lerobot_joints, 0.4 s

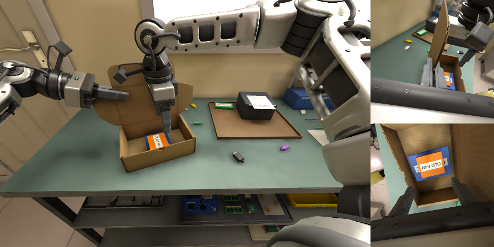R joints 118 35 -110 98 -68 84 -25, 447 -146 890, 0 0 -100, 99 -13 0, 78. L joints 74 17 -56 67 -59 68 -59, 526 -66 953, -12 -93 -35, -99 13 0, 2. Torso joints 254. Base. Head -28 38. Camera 116 -41 1140, 69 -38 -61, -48 -88 0
{"right_j1.pos": 118.2, "right_j2.pos": 35.4, "right_j3.pos": -110.4, "right_j4.pos": 98.3, "right_j5.pos": -68.0, "right_j6.pos": 83.8, "right_j7.pos": -24.6, "right_grip.pos": 71, "left_j1.pos": 74.1, "left_j2.pos": 16.9, "left_j3.pos": -56.1, "left_j4.pos": 66.8, "left_j5.pos": -59.1, "left_j6.pos": 68.3, "left_j7.pos": -58.5, "left_grip.pos": 2, "t1.pos": 254.1, "forward.pos": 0.0, "left.pos": 0.0, "turn_left.pos": 0.0, "pan.pos": -28.5, "tilt.pos": 37.8}

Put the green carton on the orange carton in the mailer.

{"right_j1.pos": 122.8, "right_j2.pos": 51.7, "right_j3.pos": -112.6, "right_j4.pos": 105.6, "right_j5.pos": -70.2, "right_j6.pos": 88.9, "right_j7.pos": -32.6, "right_grip.pos": 68, "left_j1.pos": 74.0, "left_j2.pos": 16.8, "left_j3.pos": -56.1, "left_j4.pos": 66.7, "left_j5.pos": -59.0, "left_j6.pos": 68.4, "left_j7.pos": -58.6, "left_grip.pos": 0, "t1.pos": 254.5, "forward.pos": 0.0, "left.pos": 0.0, "turn_left.pos": 0.0, "pan.pos": -28.3, "tilt.pos": 37.8}
